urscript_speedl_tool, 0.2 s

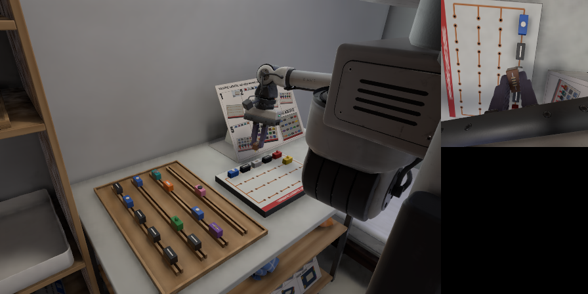R 132 402 829, -11 98 -16, -83 0 56, 17. Base. Camera 522, 1 45 89, 100 -2 0

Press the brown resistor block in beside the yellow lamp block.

speedl(in_tool([-0.104, -0.114, 0.001, -0.14, 0.00, 0.67]), a=5)
rq_move(255)
set_base([0.000, 0.000, 0.00])
